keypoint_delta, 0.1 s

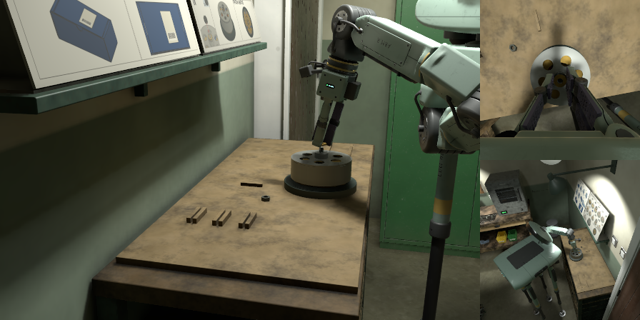R 175 258 1104, -22 97 11, 46 0 89, 22. Camera 1244, 0 27 96, 100 1 0

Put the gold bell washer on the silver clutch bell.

R501503500504499506497499493
